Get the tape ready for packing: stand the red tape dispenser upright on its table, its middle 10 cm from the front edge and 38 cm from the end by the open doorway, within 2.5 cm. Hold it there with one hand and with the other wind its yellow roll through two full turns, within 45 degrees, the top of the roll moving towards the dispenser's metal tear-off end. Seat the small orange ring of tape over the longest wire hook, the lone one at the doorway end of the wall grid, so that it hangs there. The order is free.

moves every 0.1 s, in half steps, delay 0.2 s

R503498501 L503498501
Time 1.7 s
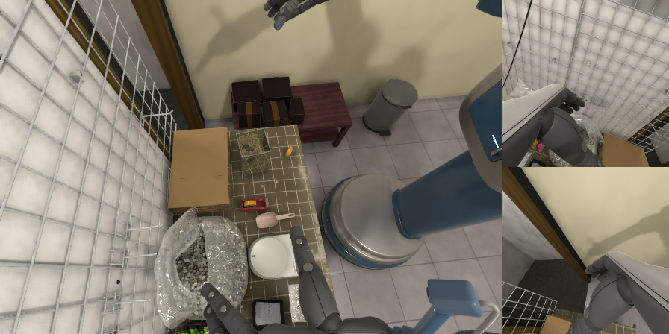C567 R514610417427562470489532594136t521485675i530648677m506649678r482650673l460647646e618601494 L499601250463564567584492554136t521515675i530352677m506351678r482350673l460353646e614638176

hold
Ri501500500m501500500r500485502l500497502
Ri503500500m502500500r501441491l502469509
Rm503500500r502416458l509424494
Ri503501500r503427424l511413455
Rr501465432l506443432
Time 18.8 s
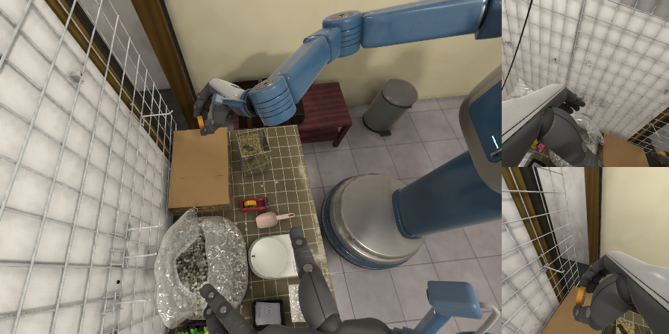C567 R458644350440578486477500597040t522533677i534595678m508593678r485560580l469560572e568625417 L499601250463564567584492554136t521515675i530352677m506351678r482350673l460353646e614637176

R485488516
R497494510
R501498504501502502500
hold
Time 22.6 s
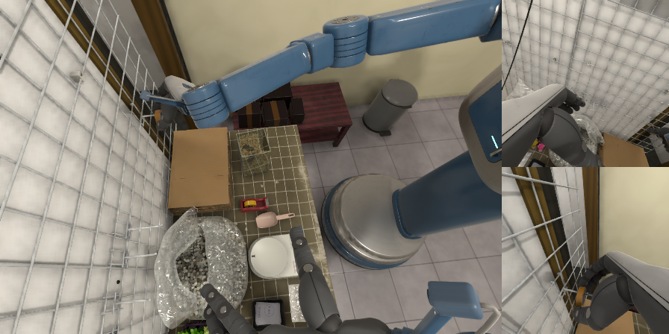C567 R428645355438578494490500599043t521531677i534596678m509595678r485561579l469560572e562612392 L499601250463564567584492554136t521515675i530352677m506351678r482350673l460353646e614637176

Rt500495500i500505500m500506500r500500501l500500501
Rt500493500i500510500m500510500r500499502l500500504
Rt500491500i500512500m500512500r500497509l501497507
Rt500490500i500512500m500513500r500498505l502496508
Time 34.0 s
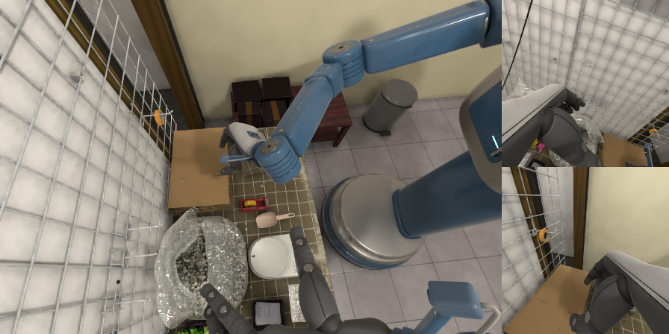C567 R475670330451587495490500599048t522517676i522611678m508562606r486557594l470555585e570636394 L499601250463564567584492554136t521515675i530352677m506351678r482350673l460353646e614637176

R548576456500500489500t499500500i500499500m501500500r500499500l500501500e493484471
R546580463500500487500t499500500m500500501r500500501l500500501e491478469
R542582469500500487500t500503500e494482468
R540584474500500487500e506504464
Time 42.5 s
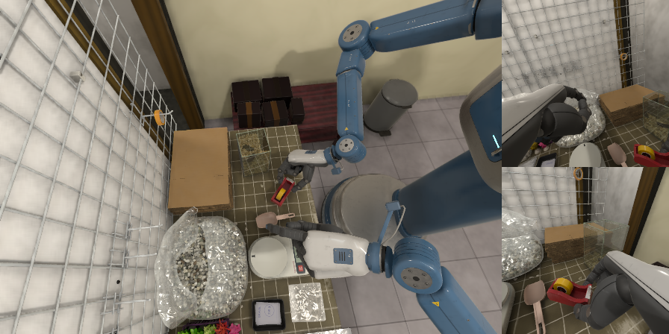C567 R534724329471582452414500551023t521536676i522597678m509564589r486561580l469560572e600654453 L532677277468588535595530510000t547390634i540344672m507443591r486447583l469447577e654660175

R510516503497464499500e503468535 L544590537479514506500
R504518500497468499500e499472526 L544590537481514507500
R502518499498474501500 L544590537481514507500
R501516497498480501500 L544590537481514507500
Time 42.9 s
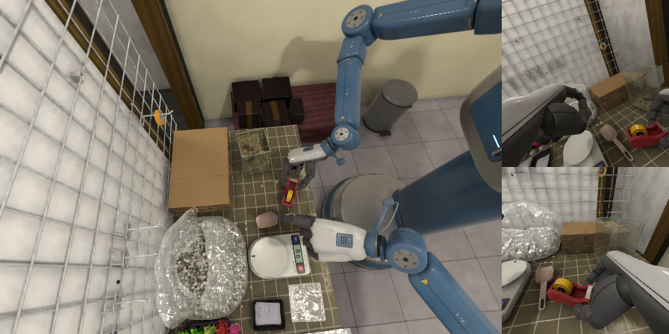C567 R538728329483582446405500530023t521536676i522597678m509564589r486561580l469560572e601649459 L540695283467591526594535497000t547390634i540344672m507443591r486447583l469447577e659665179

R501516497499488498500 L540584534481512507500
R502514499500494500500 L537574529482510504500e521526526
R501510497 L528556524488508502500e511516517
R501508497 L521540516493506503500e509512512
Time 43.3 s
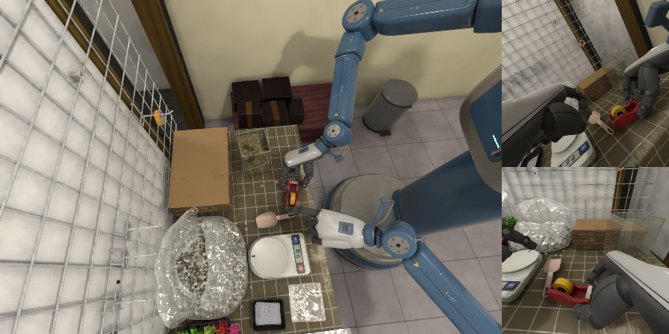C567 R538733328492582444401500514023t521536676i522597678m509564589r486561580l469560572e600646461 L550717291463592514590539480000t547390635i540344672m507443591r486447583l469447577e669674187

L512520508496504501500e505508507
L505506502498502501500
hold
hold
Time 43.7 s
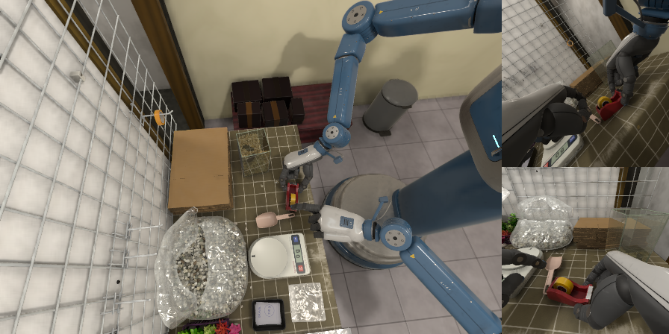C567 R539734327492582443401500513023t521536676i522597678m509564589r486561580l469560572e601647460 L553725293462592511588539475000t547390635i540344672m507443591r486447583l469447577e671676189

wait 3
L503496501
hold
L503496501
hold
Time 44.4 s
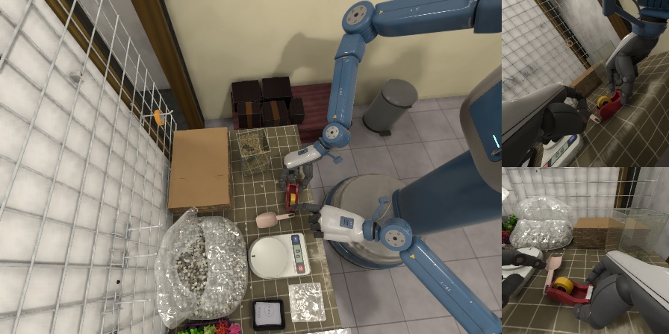C567 R538734327492582443401500513023t521536676i522597678m509564589r486561580l469560572e601647460 L553725293462592511588539475000t547390635i540344672m507443591r486447583l469447577e671676189

hold
L504506509
L504516518
L505522524
L505526524
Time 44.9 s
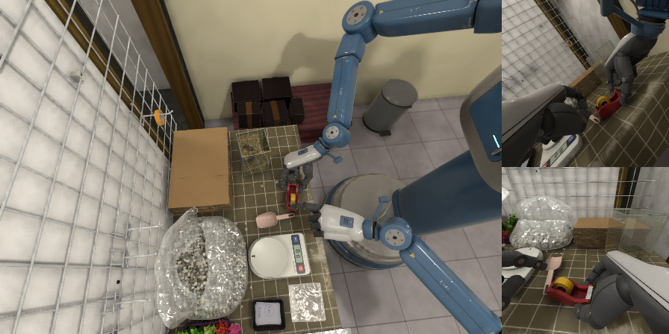C567 R538734327492582443401500513023t521536676i522597678m509564589r486561580l469560572e601647460 L554726294462592511588539475000t547390635i540344672m507443591r486447583l469447577e671677190

L504538516
L503542507
L504518511
L506490521
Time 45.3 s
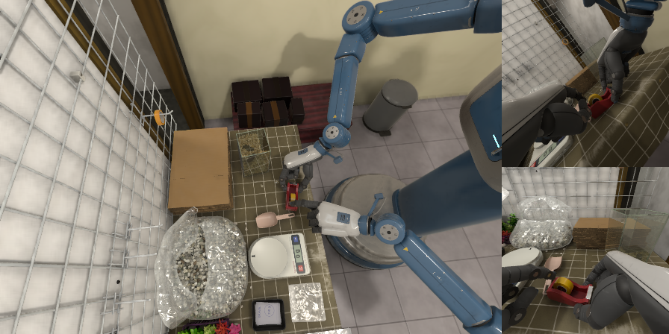C567 R538734327492582443401500513023t521536676i522597678m509564589r486561580l468560572e601647460 L554733298462592510589539475000t547390635i540344672m507443591r486447583l469447577e672681195

L506480532i501500500e484512515
L506486532i502501501
L504494522
Li502502501
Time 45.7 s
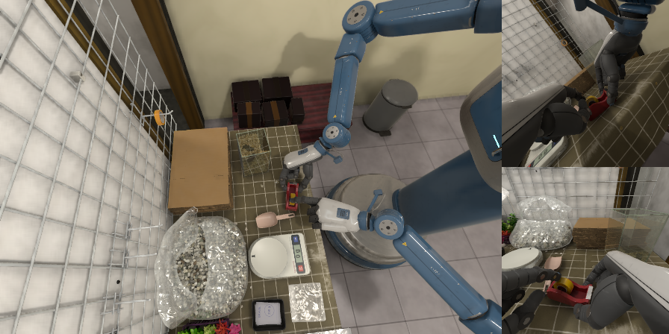C567 R538734328492582443401500514023t521536676i522597678m509564589r486561580l469560572e601647460 L555732303462592511588540475000t547390635i539343672m507443591r486447583l469447577e673684199

hold
Li500503501
hold
hold
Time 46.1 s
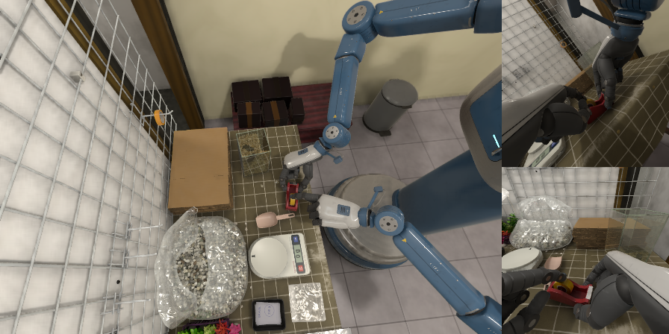C567 R538734327492582443401500513023t521536676i522597678m509564589r486561580l469560572e601647460 L555732305461592511588540475000t547390635i542343672m507443591r486447583l469447577e672685200

L502502510i499503501
L505506524
L505514530i498504501
L504520526i498504502
L502502516
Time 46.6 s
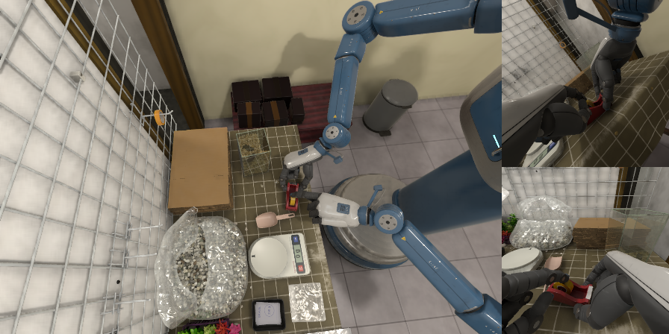C567 R538734327492582443401500513023t521536676i522597678m509564589r486561580l469560572e601647460 L555732307462592511588540475000t547390635i542343672m507443591r486447583l469447577e672687203

L502470506
L500458483i498503501
L498468456i500499499e485470454
L495488442i501498499
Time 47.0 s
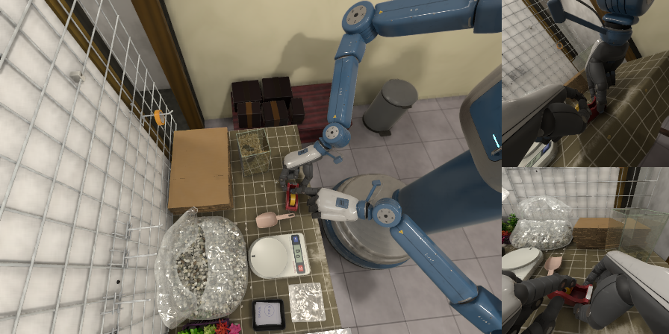C567 R538734327492582443401500513023t522536676i522597678m509564589r486561580l469560572e601647460 L555732311462592511588540474000t547390635i540346673m507443591r486447583l469447577e672689206

L495506440i501497499
L498528460
L498540484
L502528506
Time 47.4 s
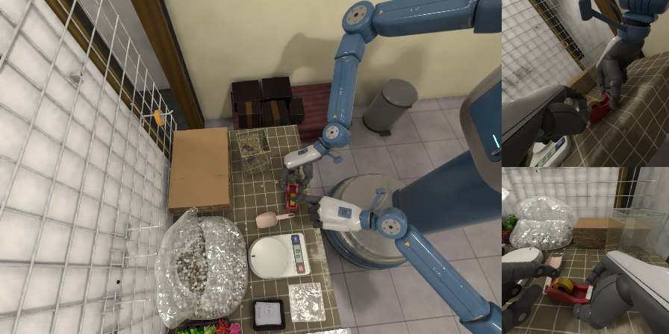C567 R538734327492582443401500513023t521536676i522597678m509564589r486561580l469560572e601647460 L555729300462592511588539475000t547390635i541345673m507443591r486447583l469447577e672682196

L505496519
L505482530
L506486534e482516520
L505496537
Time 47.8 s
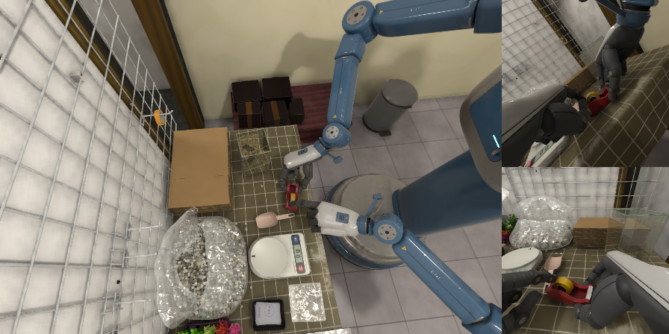C567 R538734328492582443401500514023t521536676i522597678m509564589r486561580l469560572e601647460 L554734300462592511588539475000t547390635i540344672m507443591r486447583l469447577e674683197

L505504537i502502500
L506514532
L504522528i500503501
L503502518
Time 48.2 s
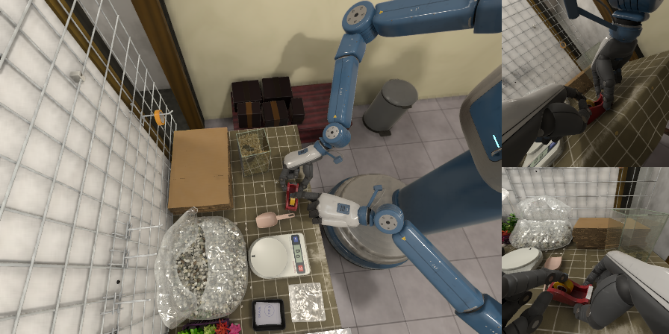C567 R538734327492582443401500514023t521536676i522597678m509564589r486561580l469560572e601647460 L555732307461592511588540475000t547390635i542342672m507443591r486447583l469447577e673687203

L502468506i498503502
L500456483
L497468458i499500500
L496490444i499499499e491464448
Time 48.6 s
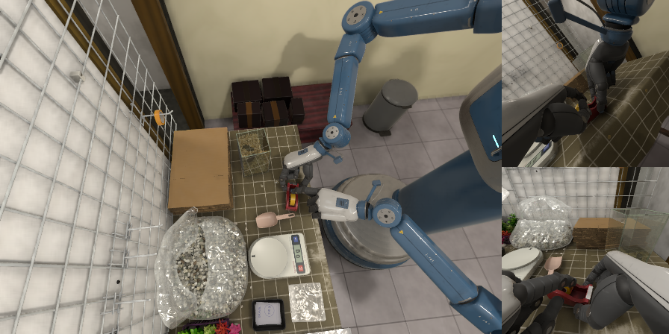C567 R538734327492582443401500513023t521536676i522597678m509564589r486561580l469560572e601647460 L556732311462592511588540475000t547390635i542345673m507443591r486447583l469447577e672689206

L495508440
L497528458
L498540484
L503526507
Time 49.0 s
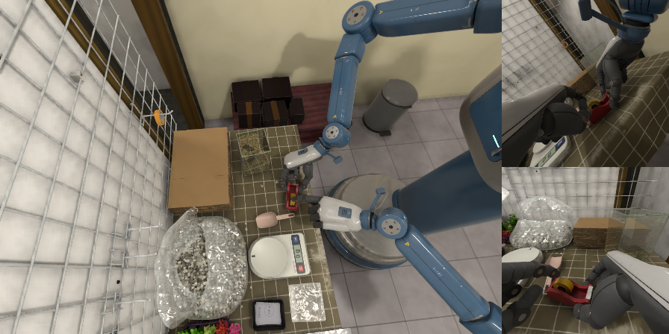C567 R538734327492582443401500513023t521536676i522597678m509564589r486561580l469560572e601647460 L554729300462592511588539475000t547390635i541345672m507443591r486447583l469447577e672682196

L506496521
L507482529i501500500
L506486534
L505496537i502501501
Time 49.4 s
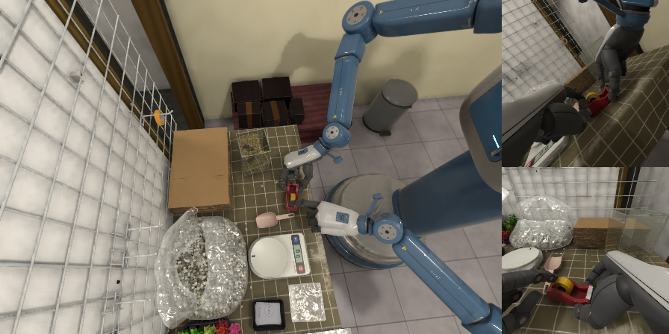C567 R538734328492582443401500513023t521536676i522597678m509564589r486561580l469560572e601647460 L554733301462592511588540475000t547390635i539344672m507443591r486447583l469447577e673684198

L504506535
L503514531e488516526
L504520528i499503501
L502502516i499503501
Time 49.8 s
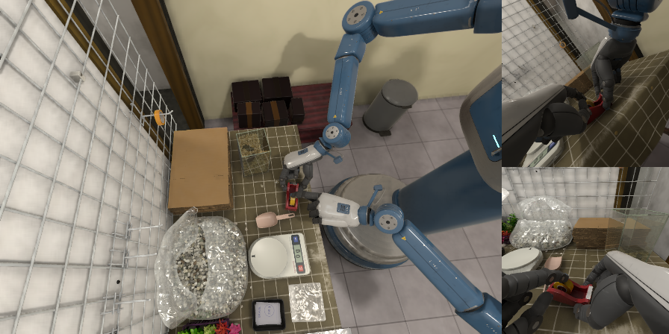C567 R538734327492582443401500514023t522536676i522597678m509564589r486561580l469560572e601647460 L555733307462592511588540475000t547390635i542342672m507443591r486447583l469447577e673687203

L502470506i498503501
L500456483
L497468458i499500500
L493490443i500499500e493464447
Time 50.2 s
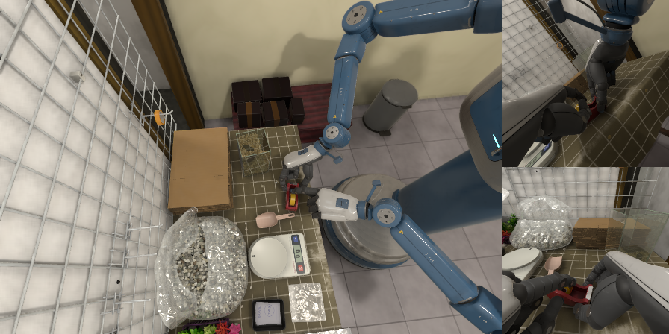C567 R538734327492582443401500513023t521536676i522597678m509564589r486561580l469560572e601647460 L556732311462592511588540475000t547390635i542345673m507443591r486447583l469447577e672689206

L495508440e498464449
L497526458
L500540483
L502528506
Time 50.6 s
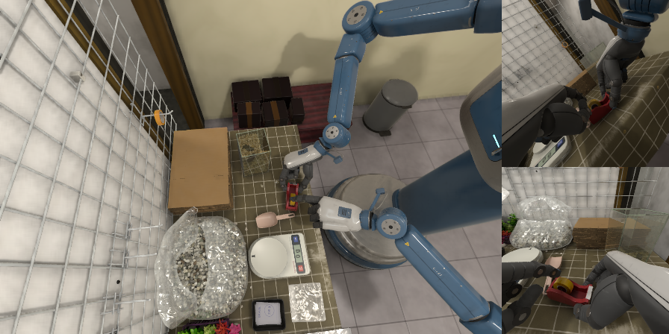C567 R538734327492582443401500513023t521536676i522597678m509564589r486561580l469560572e601647460 L554729300462592511588539475000t547390635i541344673m507443591r486447583l469447577e672682196

L504498522
L505482530
L506486534
L507496536i502500500
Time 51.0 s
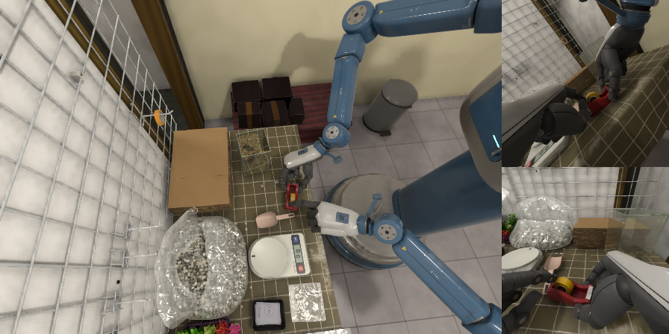C567 R538734328492582444401500514023t521536676i522597678m509564589r486561580l469560572e601647460 L554734300462592511588540475000t547390635i540344673m507443591r486447583l469447577e674683197

L505504537
L504514533i501502500
L504522528e488516526
L504502518i498503501
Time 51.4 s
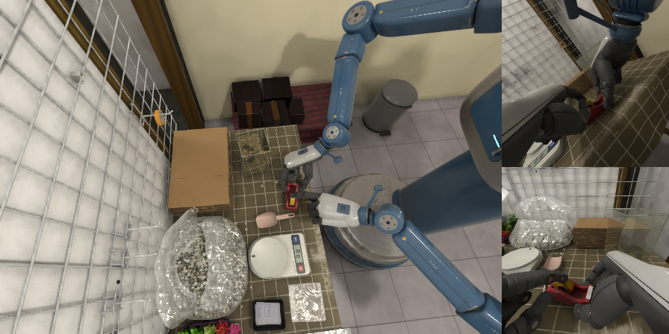C567 R538734328492582443401500514023t522536676i521597678m509564589r486561580l469560572e601647460 L555732307461592511588540475000t547390635i542342672m507443591r486447583l469447577e673687203

L502470506
L500456483
L497468458i500499500
L496488444
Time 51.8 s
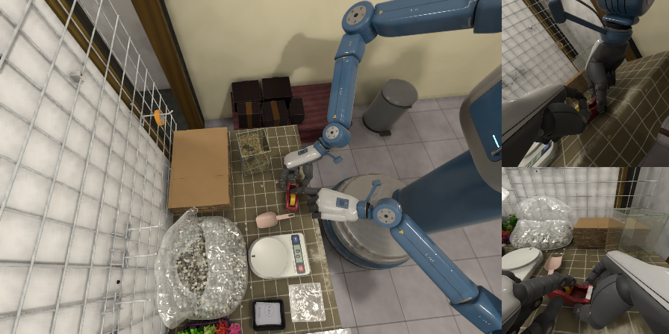C567 R538734327492582443401500513023t522536676i522597678m509564589r486561580l469560572e601647460 L556732311462592511588540475000t547390635i541345672m507443591r486447583l469447577e672689206

L495508440
L497528458e502478471
L501542485
L502526506
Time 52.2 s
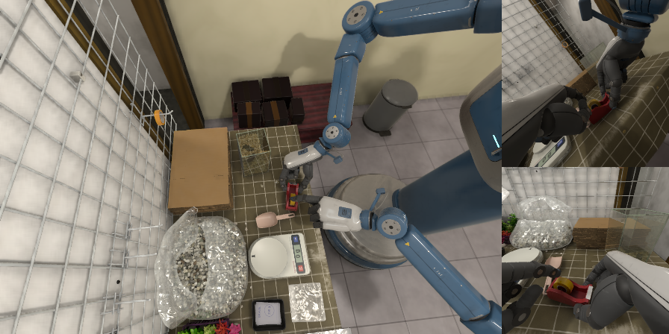C567 R538734327492582443401500513023t522536676i522597678m509564589r486561580l468560572e601647460 L554729300462592511588539475000t547390635i541344672m507443591r486447583l469447577e673683197

L503496520
L505482530
L506486534
L507496536
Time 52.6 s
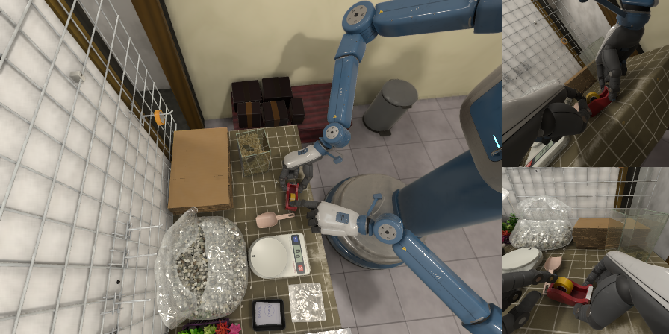C567 R538734328492582444401500513023t522536676i522597678m509564589r486561580l469560572e601647460 L554734300462592511588540475000t547390635i540344672m507443591r486447583l469447577e674683197

L505506537
L504516533i500503501
L504520528
L503502518
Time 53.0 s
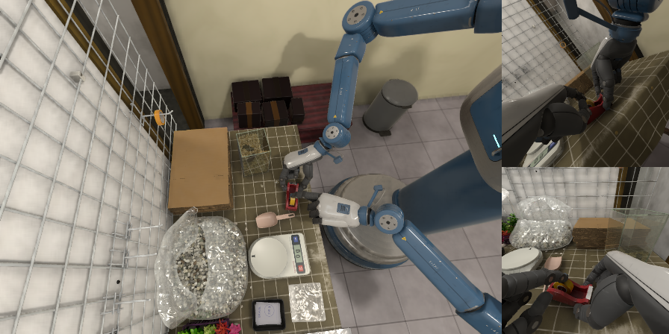C567 R538734327492582443401500514023t522536676i522597678m509564589r486561580l469560572e601647460 L555733308461592511588540475000t547390635i542342672m507443591r486447583l469447577e673688205

L502470506i498503501e480500497
L502464499
L502482499i500499500
hold
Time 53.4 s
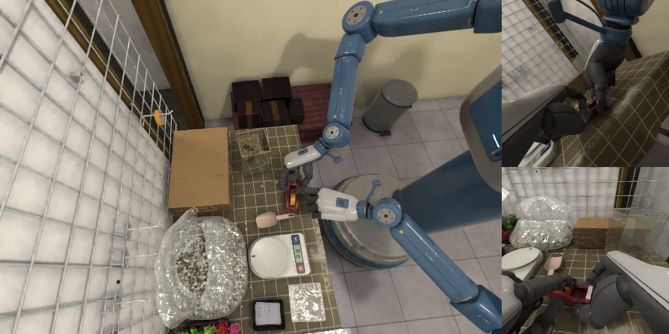C567 R538734327492582443401500513023t522536676i522597678m509564589r486561580l469560572e601647460 L556732311462592511588540475000t547390635i541345673m507443591r486447583l469447577e672689206

hold
hold
hold
R502500499t501523494i503477494 L503496497
Rt500505499i500494499 L504490494
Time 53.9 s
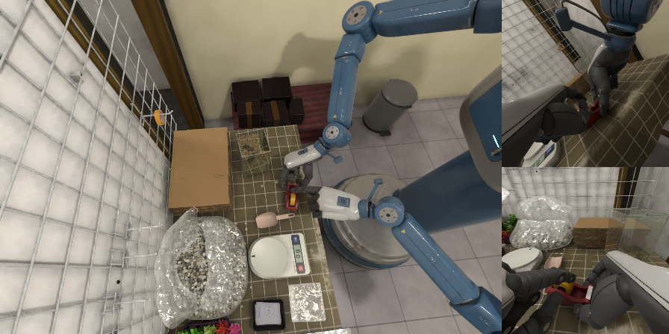C567 R538734327492582443401500513023t522536676i522597678m509564589r486561580l468560572e601647460 L556730311462592511588539475000t547390635i541344673m507443591r486447583l469447577e671689206

Rt500499500i500501500 L505484490
R503498501 L507478485
Rt500500499i500501500 L507470480
Ri500501500 L509466478
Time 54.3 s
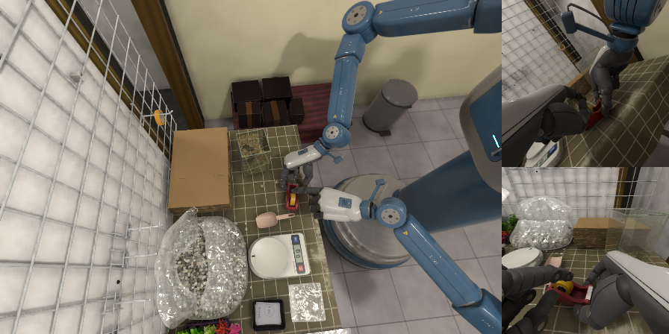C567 R538734327492582443401500513026t521534677i521598678m509564589r486561580l469560572e601647460 L556728310462592511588539475000t547390635i541344673m507443591r486447583l469447577e672688204

R501496502t500497500i500503500 L511464477
R502490506t500492500i500508500m500499506r500499502l501497503 L512464474
R502482510t500489500i500510500m500499508r500497509l500498504 L510462475
R503476514t500493500i500507500m500499508r500499507l501497508 L510464475e490474467
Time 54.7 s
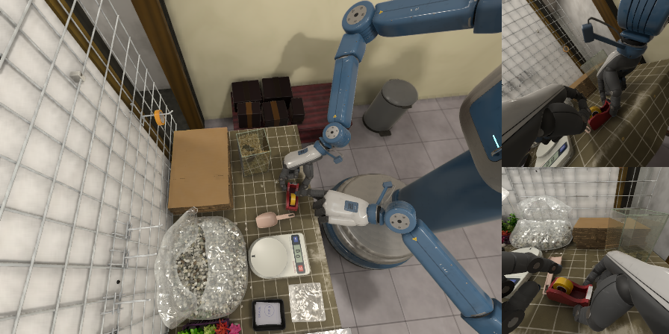C567 R539734328492582443401500513031t521531676i521602678m509564590r486561580l469559573e601647461 L558720304462592511588539475000t547390635i541344673m507443591r486447583l469447577e672683197

R505466519i500502500m500500509r500499504l501499504e499472520 L510464475
R507454523m500499508r500500503l502497505e499464526 L510464475
R505444526t500501500l501498504e501460532 L511468477
R504438528m500500503r500500503e502456533 L510470481
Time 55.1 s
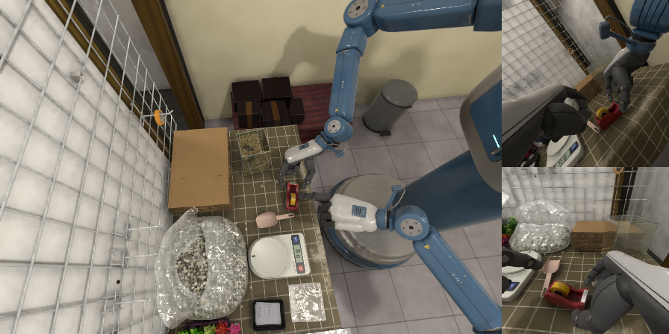C567 R539728331492582443401500514041t521524676i521609678m509562601r486559587l469556579e601644464 L560713299462592511588539475000t547390635i541344673m507443591r486447583l469447577e672678192

R505438526r500500503e503458531 L508476486
R505444524m500500501r500500503l500501502e504460526 L505482490
R503456518 L502490493
R502466512r500499502 L501496497
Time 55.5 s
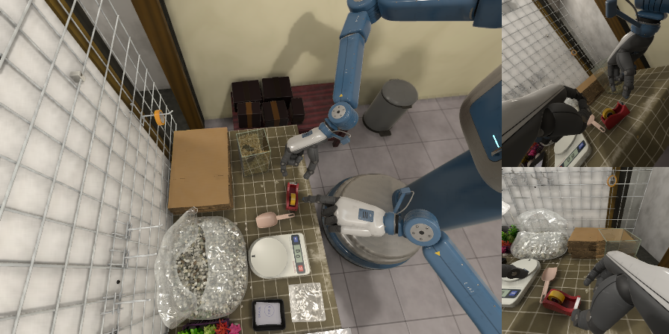C567 R540715337492582444401499514040t521524676i521608678m509562605r486558591l470554583e602635471 L561707295462592511588539475000t547390635i541344673m507443591r486447583l469447577e672674186

R503482507
R503494503 L503498501
hold
hold
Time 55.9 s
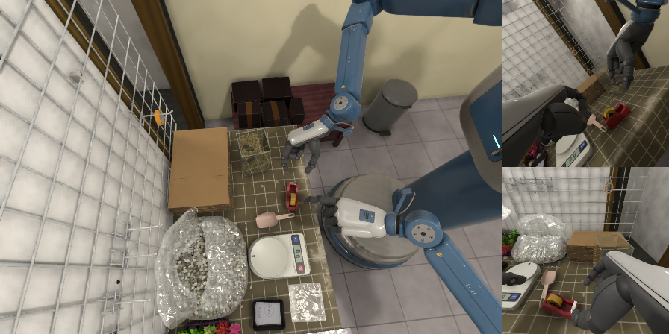C567 R540710340492582444401500514039t521524676i521608678m509562605r486557593l470555585e603630475 L561707294462592511588539475000t547390635i541344673m507443591r486447583l469447577e672673185

R502498499
hold
hold
R501498497
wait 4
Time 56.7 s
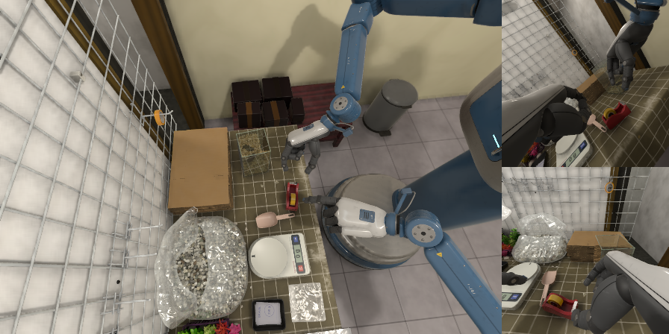C567 R540710339492582443401500513039t521524676i521608678m509562605r486557594l470555585e603630474 L561707294462592511588539475000t547390635i541344673m507443591r486447583l469447577e672673185

hold
hold
hold
hold
